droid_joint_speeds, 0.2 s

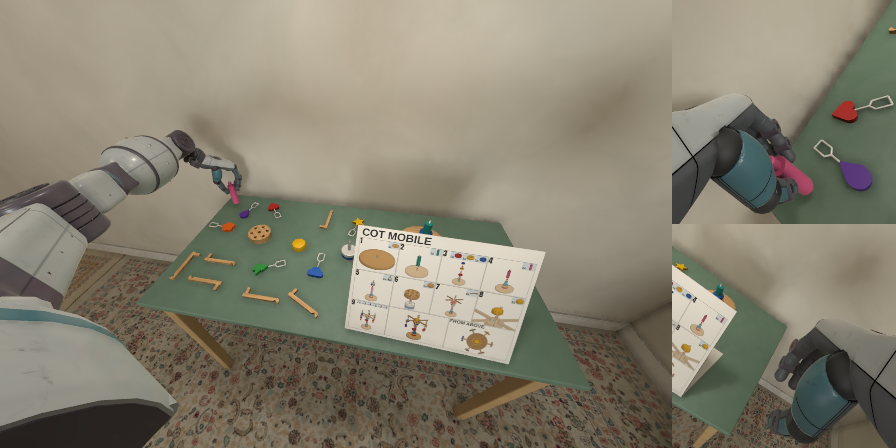R joints 74 84 -28 120 86 -70 12, 617 -408 362, 0 0 -100, 92 39 0, 38, tips 21 29 153, 34 87 154, 9 87 154. L joints 74 70 -39 47 101 -57 -48, 708 855 105, 0 1 -100, -98 18 0, 19, tips 22 -38 153, 34 -77 155, 9 -77 154. Torso joints 408. Base. Head 30 42. Camera 218 42 646, 64 37 -67, 50 -87 0

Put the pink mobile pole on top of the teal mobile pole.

[0.01, -0.01, 0.00, 0.00, -0.01, -0.01, 0.00, 0.68, 0.000, 0.000, 0.000, 0.000, 0.000, 0.000, 0.000, 0.000, 0.000, -0.02, 0.19, -0.20, 0.62, -0.03, 0.14, 0.49, 0.97, 0.000, 0.000, 0.000, 0.000, 0.000, 0.000, 0.000, 0.000, 0.000, 0.000, 0.000, 0.000, 0.00, 0.00, 0.00]
